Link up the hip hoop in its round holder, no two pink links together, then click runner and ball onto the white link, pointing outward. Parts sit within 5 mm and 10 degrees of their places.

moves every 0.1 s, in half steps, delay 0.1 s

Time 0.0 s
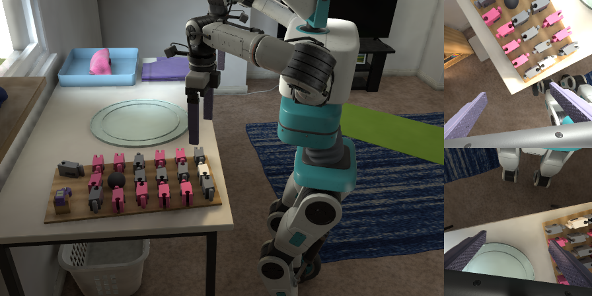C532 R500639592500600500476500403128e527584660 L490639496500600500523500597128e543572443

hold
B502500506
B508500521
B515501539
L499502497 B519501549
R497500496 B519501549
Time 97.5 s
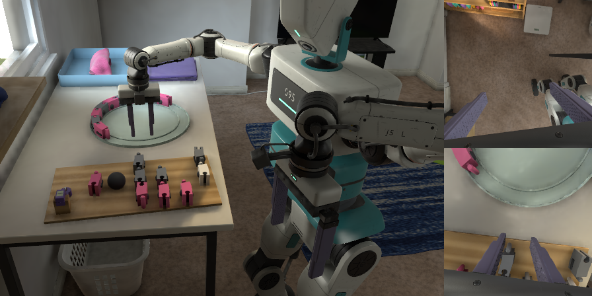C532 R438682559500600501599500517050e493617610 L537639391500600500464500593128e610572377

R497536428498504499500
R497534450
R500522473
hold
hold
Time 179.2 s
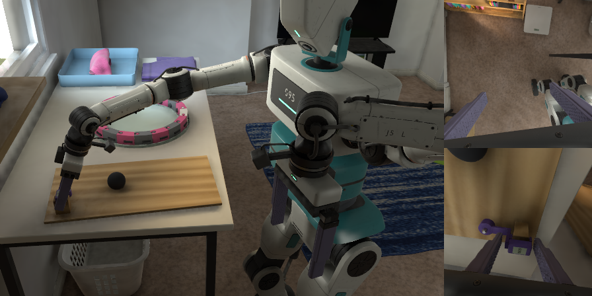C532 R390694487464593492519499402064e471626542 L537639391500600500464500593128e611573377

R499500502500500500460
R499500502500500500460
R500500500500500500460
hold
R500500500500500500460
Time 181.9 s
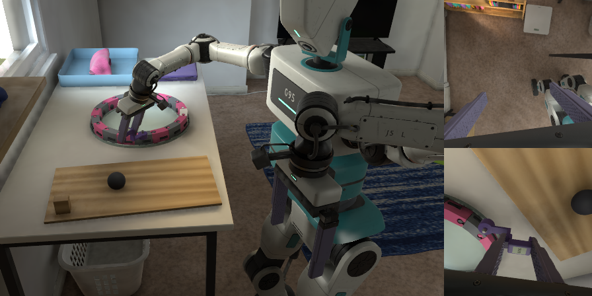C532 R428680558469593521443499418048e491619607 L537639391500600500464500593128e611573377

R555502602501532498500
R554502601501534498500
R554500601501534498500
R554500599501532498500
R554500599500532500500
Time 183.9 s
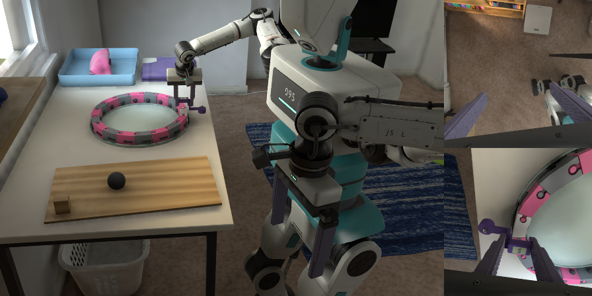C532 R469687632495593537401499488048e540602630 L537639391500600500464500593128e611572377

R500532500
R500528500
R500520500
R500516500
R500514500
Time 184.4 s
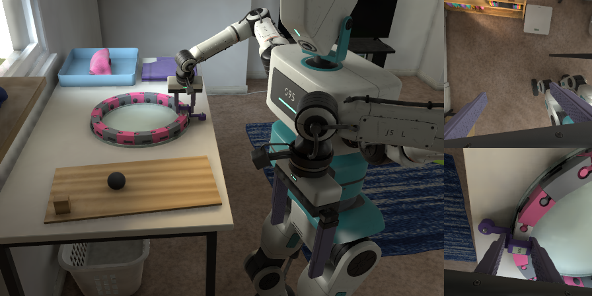C532 R469694632495593537401499488048e538602630 L537639391500600500464500593128e611572377

R498510499
hold
hold
R500510500
R501518503
R500526504500500500500
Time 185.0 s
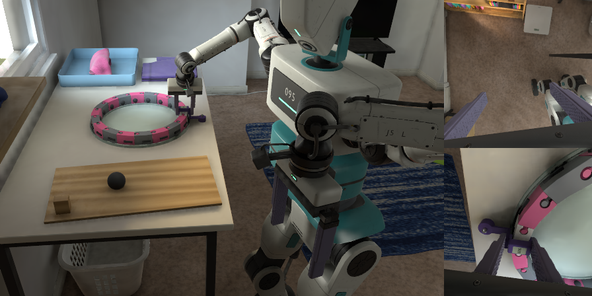C532 R469696632495593537401499488048e537603630 L537639390500600500464500593128e610572377

R499532506
hold
hold
R499518502
R500506500
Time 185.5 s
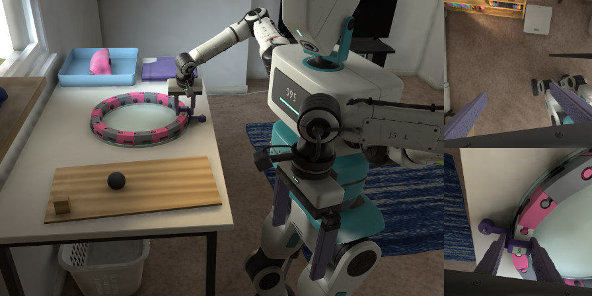C532 R469696632495592538401499488048e536603630 L537639390500600500464500593128e611572377

R500494500
R501486498
R501486498
hold
hold
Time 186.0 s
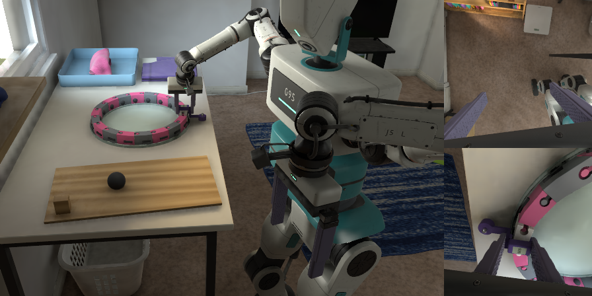C532 R469694632495593538401499488048e537602630 L537639391500600500464500593128e610572377

hold
R499506502
R500514504500500500516
hold
hold
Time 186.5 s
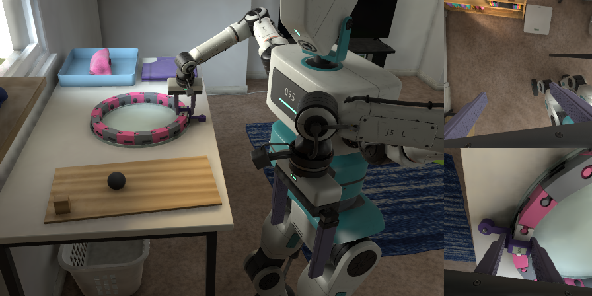C532 R469696632495593537401499488048e537602630 L537639391500600500464500593128e611572377

R500500500
R501496498
R502468487
R500440471e513502502
R491438454498502499500e497512501
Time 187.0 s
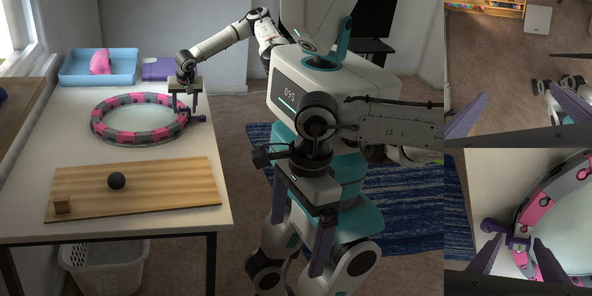C532 R469691630495593537401499488064e538602630 L537639391500600500464500593128e611572377

R477452436494506499508
R468470418492508498500
R463484407492508498500
R459496401489508499500
R458500398489510499500
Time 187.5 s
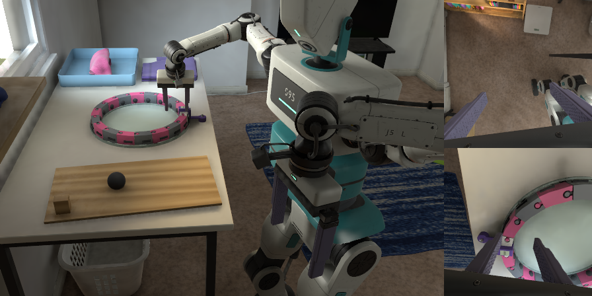C532 R462682609497595532400499494069e528606629 L537639391500600500464500593128e610572377

R460502399489510499500
R460502399489508499500
R459502401489508499500
R459500401490510502500
R457500400490510502500
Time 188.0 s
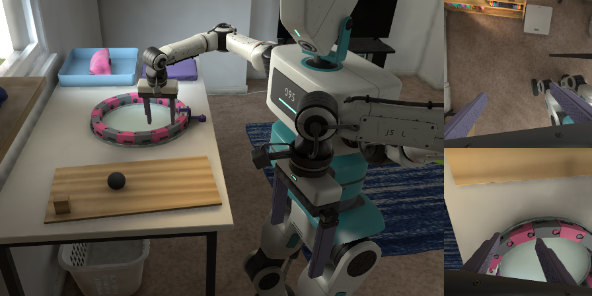C532 R451682582501597522400500503072e507614620 L537639391500600500464500593128e610572377

R458500398488508501500
R460502399488508501500e440512445
R460502399490508502500
R459500401490508502500
R459500401490508502500
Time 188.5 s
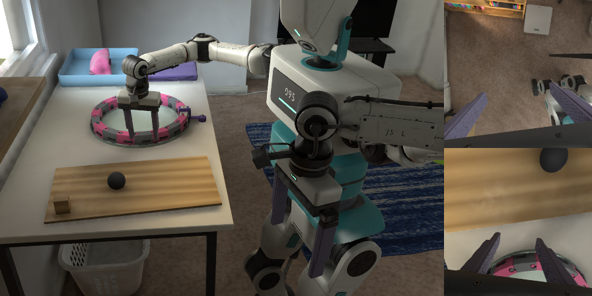C532 R439682554502599513401500512072e488619604 L537639391500600500464500593128e610572377

R457500400489510504500
R458502398489510504500
R459510401489508504500
R460520403490508502500
R466526422492506503500
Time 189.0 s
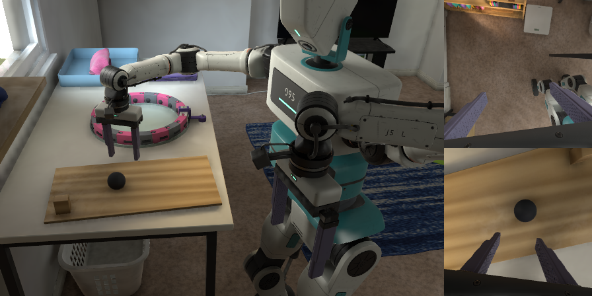C532 R428683527501600504402500520072e476622584 L537639391500600500464500593128e610572377

R475526441494504504500
R486516469
R495506491497500501500
R499500502
hold
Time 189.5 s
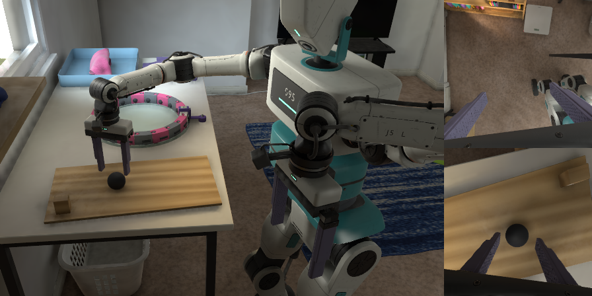C532 R423688516500600500403500523072e472625573 L537639391500600500464500593128e610572377

R500504500
R502532501
R504560502500502500500
R502560501
R500542500
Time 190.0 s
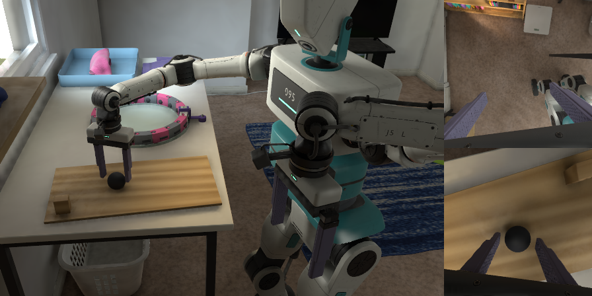C532 R424696516500600500403500524072e473627573 L537639391500600500464500593128e611572377

R500520500
hold
hold
R500500500499500502460
R500500500500500500460
R500500500500500500460
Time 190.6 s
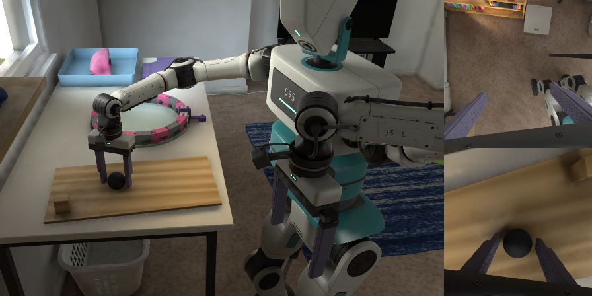C532 R424700516499600500403499524072e474630573 L537639391500600500464500593128e611572377

hold
R500500500500500500460
R499500502500500500460
R499498502500500500490
R499482502500500500490
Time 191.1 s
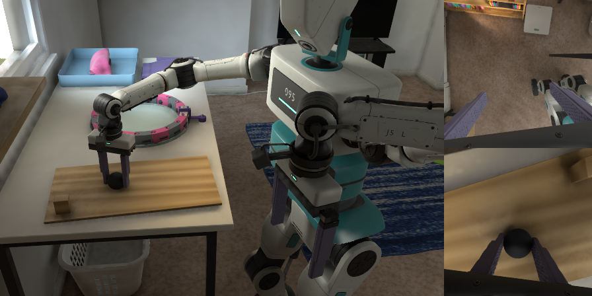C532 R424700516500600500403500524054e474630573 L537639391500600500464500593128e611572377

R500464500500500500490
R499450497
R503446504
R509440518500502500500
R520438536
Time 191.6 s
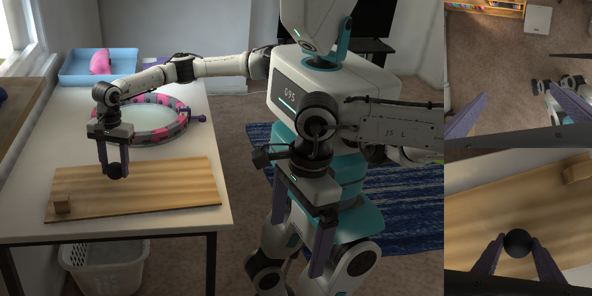C532 R424689517499600500403499524054e473626574 L537639390500600500464500593128e610572377

R534448563500506500500
R544464583501508498500
R551482593499508497500
R554494597501508498500
R555500597501508498500
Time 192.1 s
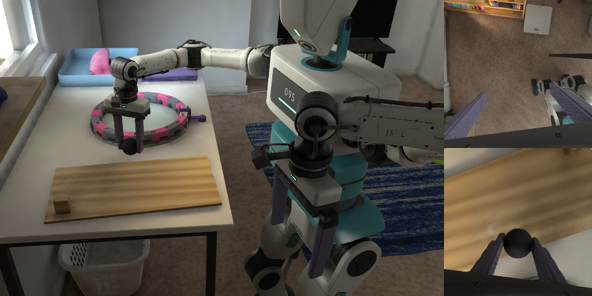C532 R435679537499600499405499530054e481622593 L537639391500600500464500593128e611572377

R554500597501508498500
R554500597501510498500
R554498597501510498500
R554498597500508500500
R552500596500508500500
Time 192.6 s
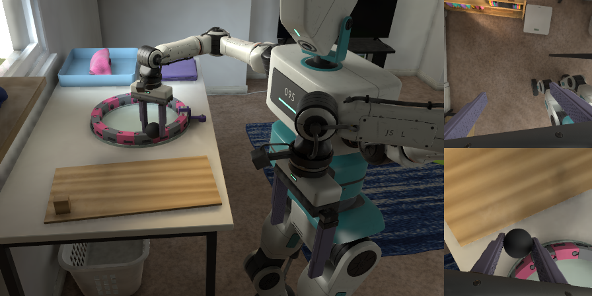C532 R450680564499600500407499538054e500617616 L537639391500600500464500593128e611572377

R552500596501508498500
R554498597499508497500
R553498598500508500500e595466532
R553498598500510500500e592470522
R552498596501510498500
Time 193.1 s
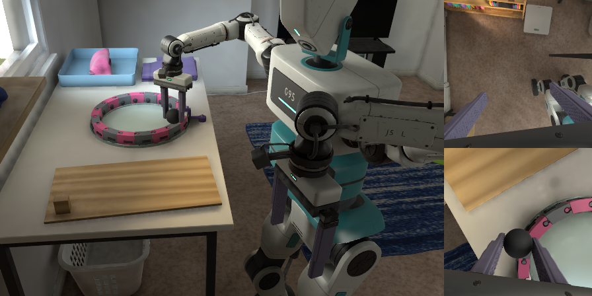C532 R464680590499600499411499545054e526606628 L537639391500600500464500593128e610572377

R554500597501508498500
R554500597500508500500
R553498598502508501500
R552500596503508499500
R551502593501508498500
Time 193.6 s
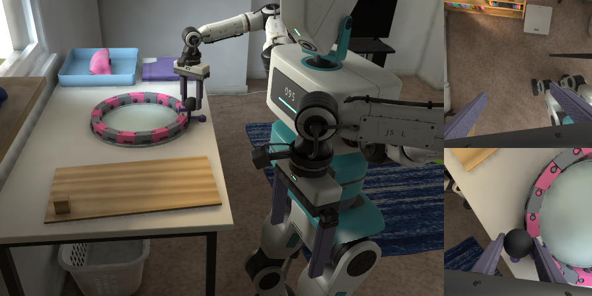C532 R479680617499600499414500552054e550598630 L537639391500600500464500593128e610572377

R543502581501508498500e546496493
R532502562502506501500
R518500533
R506498510
hold
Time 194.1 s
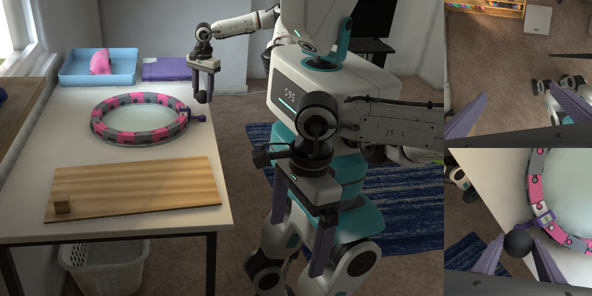C532 R487681633499600500417499556054e561596628 L537639391500600500464500593128e611573377

hold
R498522499
R497546501
R497556501
R498552499
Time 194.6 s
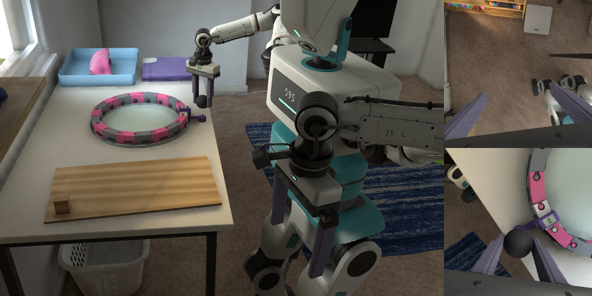C532 R487688633500600500417500556054e559597628 L537639391500600500464500593128e611573377

R500538500
R502524501
R500516500
R500512500
R500506500
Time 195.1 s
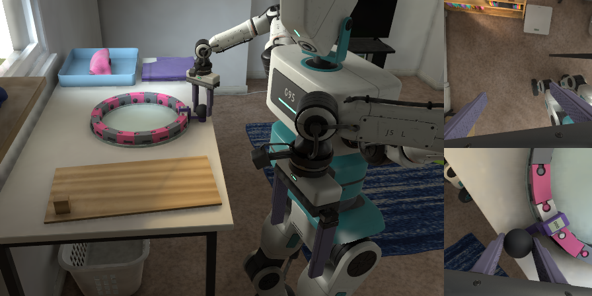C532 R487697633499600500417500556054e556598629 L537639391500600500464500593128e611573377

hold
hold
R500510500e499510502
R500520500
R500528500
R500534500
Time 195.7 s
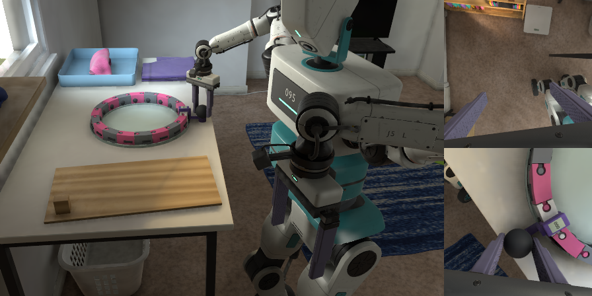C532 R487697633499600500417499556054e556599629 L537639390500600500464500593128e610572377

R500534500
R500532500
R500520500
R500506500
R500494500
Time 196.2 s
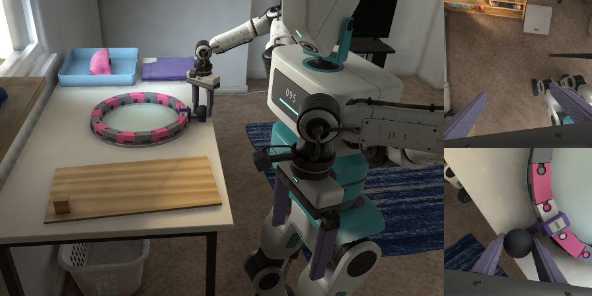C532 R487698633499600500417499556054e556599629 L537639390500600500464500593128e611573377

R500486500
R500486500
hold
R500496500
hold
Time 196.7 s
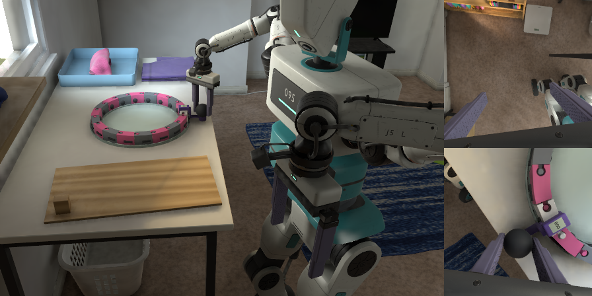C532 R487696633500600500417500556054e556598629 L537639391500600500464500593128e611573377

hold
R500504500
R499512502500500500518
R499510502
hold
hold
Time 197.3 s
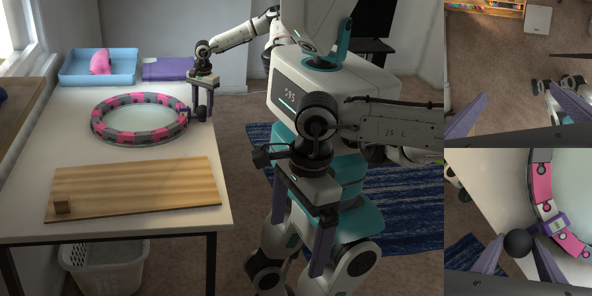C532 R487697633499600500417499556066e556598629 L537639391500600500464500593128e611573377

R500496500
R502468501
R502434501e524494496
R500412500
R498402499
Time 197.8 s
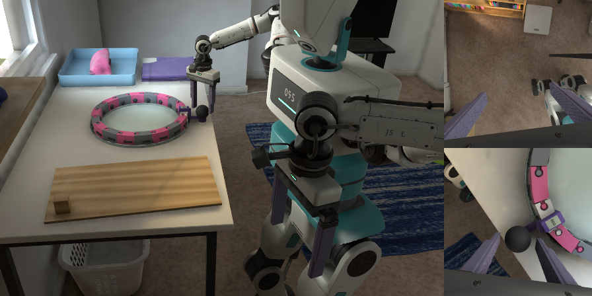C532 R487690633500600500417500556072e558597629 L537639391500600500464500593128e610572377

R500400500
R500402500498500499540e512486494
R500416500498500499540e504494497
R500438500500500500540
R500468500500500500540
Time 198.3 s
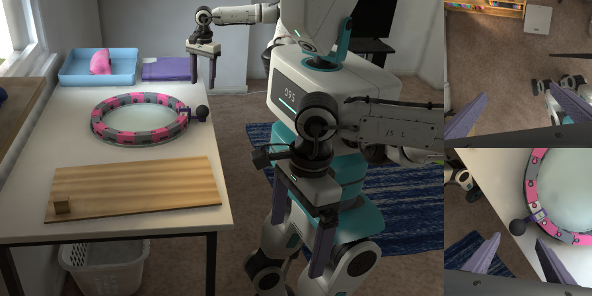C532 R487664633499600500417500556072e562594627 L537639391500600500464500593128e610573377

R500490500501500498540
R500500500500500500524
hold
hold
hold
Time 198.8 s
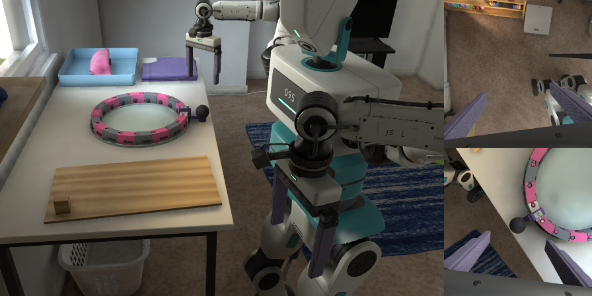C532 R487660633499600500417499556120e563593627 L537639391500600500464500593128e610573377

hold
hold
hold
hold
hold
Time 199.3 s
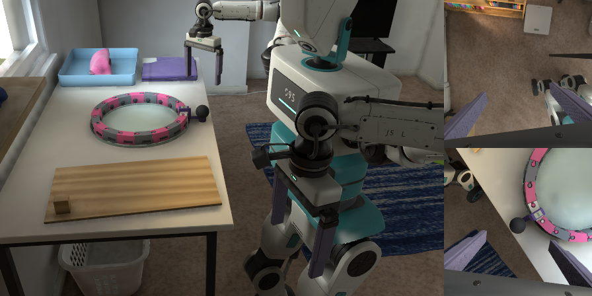C532 R487660633499600500417499556128e563593627 L537639391500600500464500593128e611573377

hold
hold
hold
hold
hold
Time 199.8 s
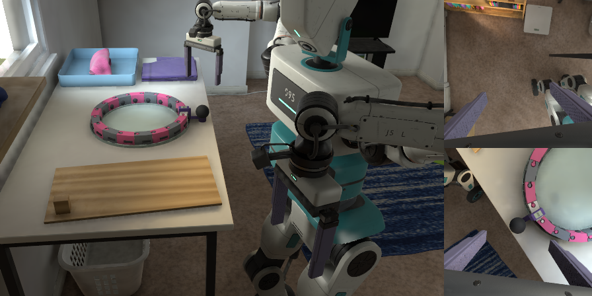C532 R487660633499600500417499556128e563593627 L537639391500600500464500593128e611573377

done
